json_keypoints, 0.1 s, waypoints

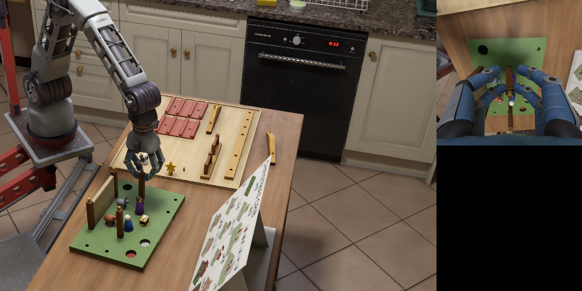R 384 -517 131, 0 0 -100, 62 -78 0, 26, tips 18 -21 147, 18 21 147, -18 13 145, -18 -13 145. Base. Camera -266 -1791 1253, 47 66 -58, 83 -55 5
{"arm": {"points": [383.7, -516.4, 250.9, 369.6, -498.9, 130.9, 398.0, -534.6, 131.0], "thumb": [18.4, -21.1, 146.7], "index": [18.4, 20.5, 146.7], "middle": [-18.4, 13.4, 144.9], "ring": [-18.4, -12.9, 144.7]}, "base": [0.0, 0.0, 0.000]}

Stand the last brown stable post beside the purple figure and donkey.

{"arm": {"points": [383.1, -514.2, 248.1, 369.8, -498.6, 127.6, 398.4, -534.6, 128.6], "thumb": [18.4, -21.3, 146.7], "index": [18.4, 20.8, 146.8], "middle": [-18.4, 3.8, 141.5], "ring": [-18.4, -2.8, 140.7]}, "base": [-0.1, -0.1, 0.000]}
